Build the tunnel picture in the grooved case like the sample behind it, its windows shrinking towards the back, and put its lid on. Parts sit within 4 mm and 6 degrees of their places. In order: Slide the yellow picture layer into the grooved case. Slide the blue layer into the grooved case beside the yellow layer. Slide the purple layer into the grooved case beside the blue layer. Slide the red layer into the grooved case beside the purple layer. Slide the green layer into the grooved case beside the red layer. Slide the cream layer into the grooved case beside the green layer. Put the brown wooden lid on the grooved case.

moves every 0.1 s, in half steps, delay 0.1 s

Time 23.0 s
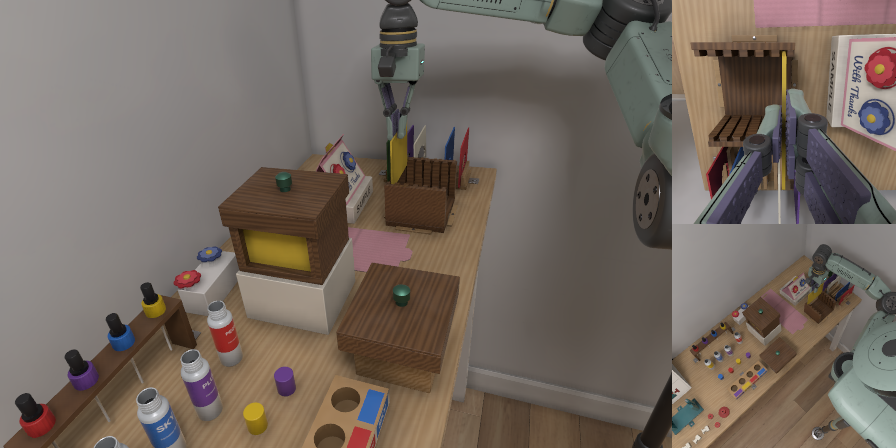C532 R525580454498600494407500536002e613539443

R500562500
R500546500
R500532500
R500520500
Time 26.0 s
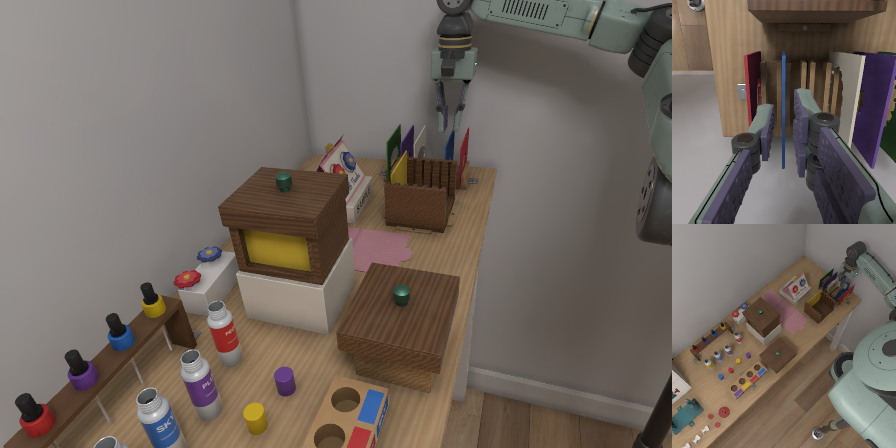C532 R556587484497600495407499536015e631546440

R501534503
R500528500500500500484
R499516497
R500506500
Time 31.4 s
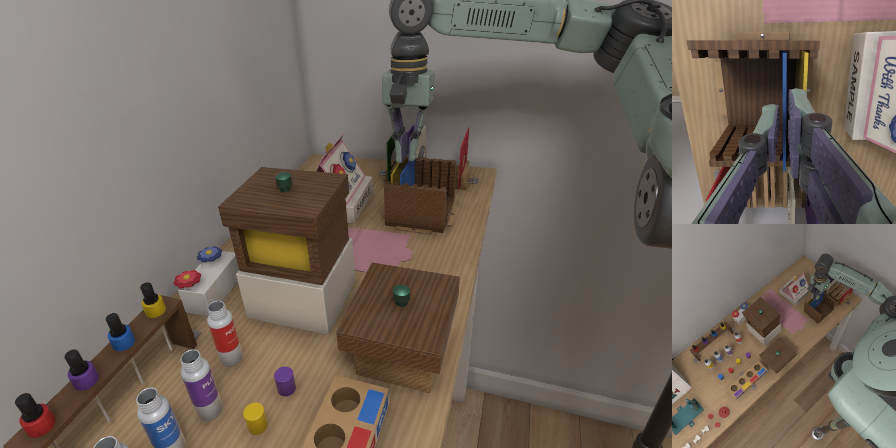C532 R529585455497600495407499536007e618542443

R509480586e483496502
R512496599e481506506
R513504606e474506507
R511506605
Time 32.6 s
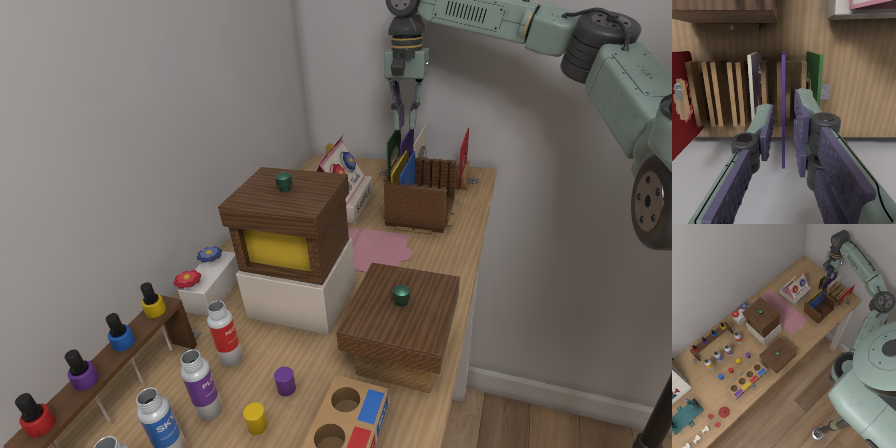C532 R533587493498600494407500536016e606546446

R500516500
R500532500e508510502
R502536501
R500528500500500500484
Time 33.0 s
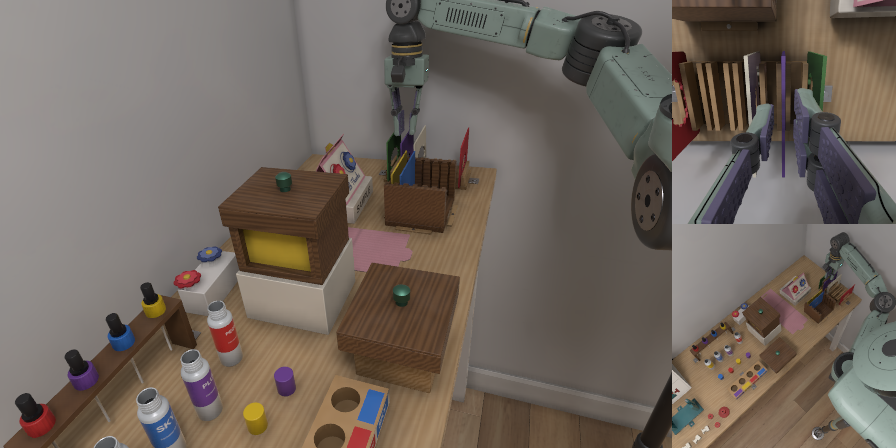C532 R533592493498600494407500536016e608548446

R500516500
R500506500
hold
hold
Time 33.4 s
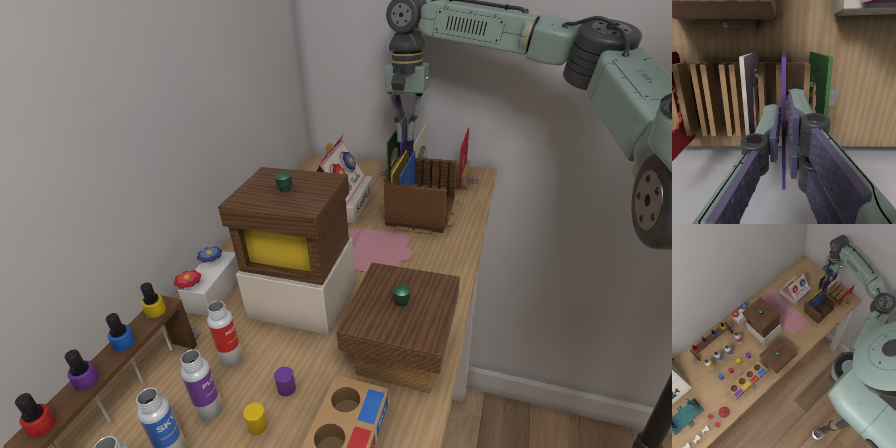C532 R533594493498600494407500536003e608549446

hold
hold
hold
R500478500
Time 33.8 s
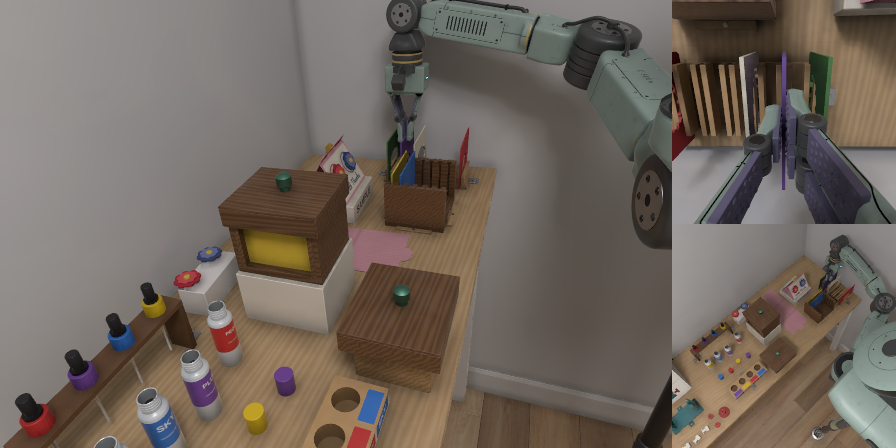C532 R533594493498600494407500536002e608549446

R500454500
R500428500
R500412500e480452487
R500398496e477444484
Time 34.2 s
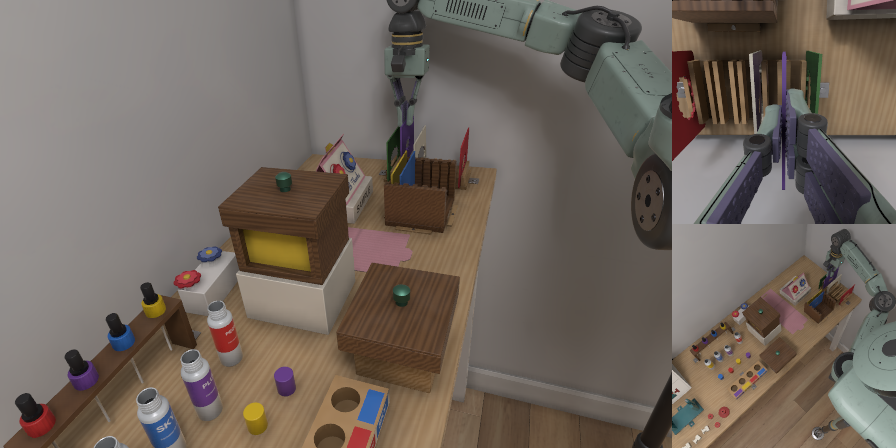C532 R533580493497600494407500536002e605542445

R499402484e482450482
R499434450
R499466416
R501486399e554486487
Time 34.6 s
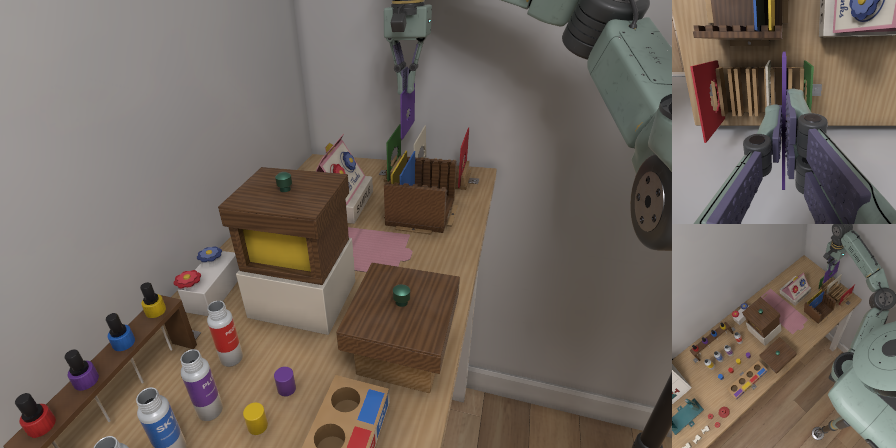C532 R533565483498600495407500536002e607534442

R499496394e549488487
R498502391e542492488
R498504395e535492489
R500514414
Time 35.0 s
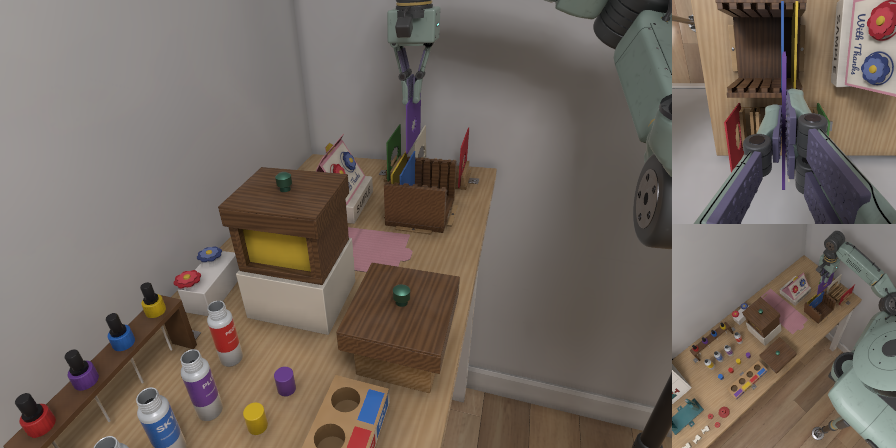C532 R533564460498600495407500536002e617531439

R500528430
R499534463
R499534488
R500520500
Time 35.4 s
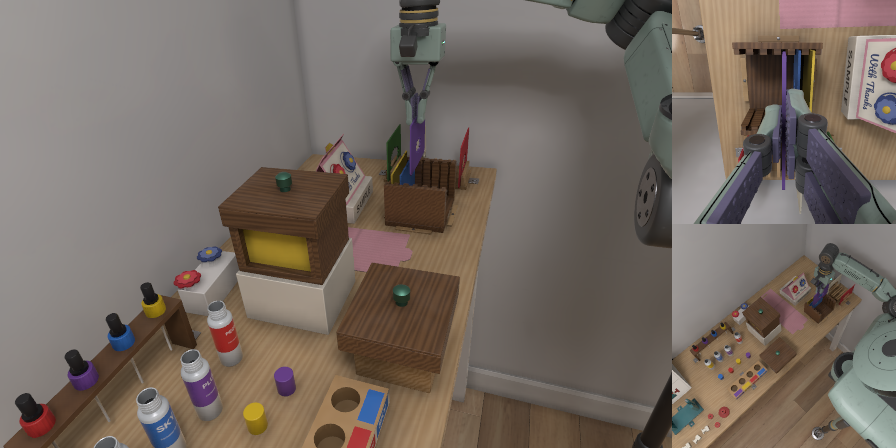C532 R533571451498600494407500536002e620534439

R500508500
hold
hold
R500506500
R500512500
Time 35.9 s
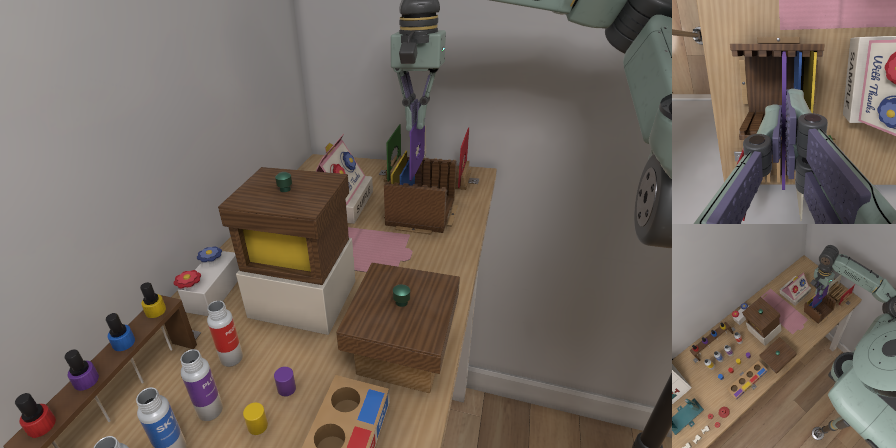C532 R533572451498600494407500536002e620535440

R500518500
R500526500
R500540500e507514504
R500554500e509518505
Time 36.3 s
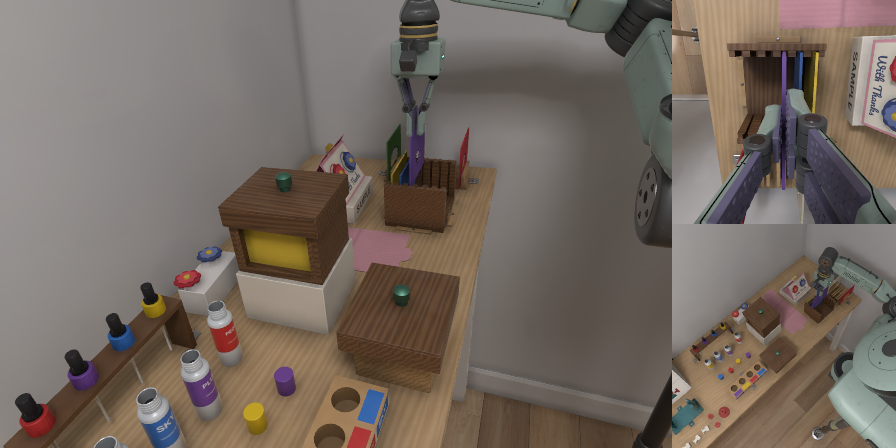C532 R533577451498600494407500536002e621537440

R500562500
R500564500
R500548500
R500532500
